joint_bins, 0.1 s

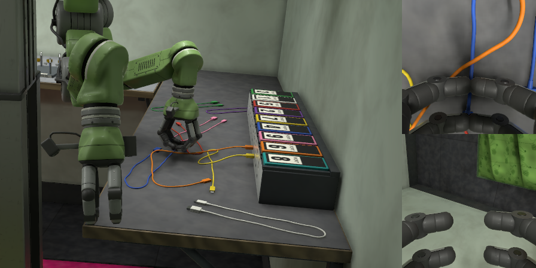R joints 80 -23 65 73 145 110 -27, 160 -661 130, 7 -40 -91, 1 91 -40, 26, tips 18 -21 130, 18 21 130, -18 21 130, -18 -21 131. L joints -40 -5 11 108 122 148 132, 331 -24 23, -2 -3 -100, -87 49 0, 0, tips 18 7 132, 18 -5 132, -18 -6 129, -18 6 129. Torso joints 749. Base. Camera 190 -1385 523, 14 94 -31, 99 -12 8

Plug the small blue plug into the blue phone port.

128 128 128 128 128 128 128 52 128 128 128 128 128 128 128 128 128 128 128 128 128 128 128 128 128 128 128 0 128 128 128 128 128 128 128 128 128 128 128 128 128 128 128 128
